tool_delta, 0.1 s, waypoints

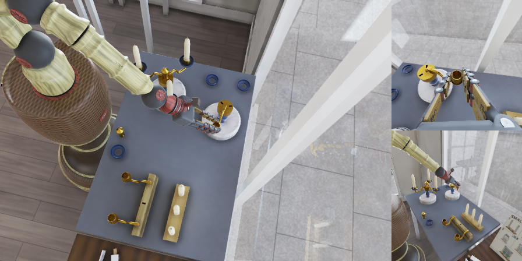R 116 1039 469, 76 65 -6, -5 -3 -100, 29. Camera 1247, 4 92 39, 100 -5 0

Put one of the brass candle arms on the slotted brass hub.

R496500503500501500489
